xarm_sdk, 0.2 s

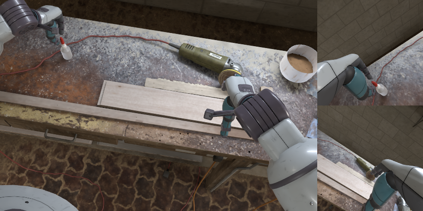R 586 -371 1082, 0 0 -100, 100 0 0, 119, tips 21 -14 152, 30 130 154, 6 130 155. L 850 235 933, 1 0 -100, -100 1 -1, 13, tips 21 -35 153, 23 -82 155, 9 -55 92. Camera 197 -204 1839, 43 3 -90, 16 -99 5
right.set_servo_cartesian([586.1, -371.1, 1082.0, 180.0, 0.0, 90.0])
right.set_gripper_position(850)
right.move_thumb(21.3, -13.5, 151.9)
right.move_index(30.0, 129.5, 153.6)
right.move_middle(5.7, 130.2, 154.5)
left.set_servo_cartesian([850.4, 234.6, 932.7, -179.5, -0.2, -90.6])
left.set_gripper_position(95)
left.move_thumb(21.2, -34.7, 153.1)
left.move_index(23.2, -81.8, 155.0)
left.move_middle(8.6, -54.9, 92.3)

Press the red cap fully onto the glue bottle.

right.set_servo_cartesian([586.1, -371.2, 1082.1, 180.0, 0.0, 89.9])
left.set_servo_cartesian([840.2, 234.6, 940.9, -179.5, -0.2, -90.5])
left.set_gripper_position(98)
left.move_thumb(21.3, -34.5, 153.2)
left.move_index(23.1, -81.8, 155.0)
left.move_middle(8.6, -54.4, 92.9)
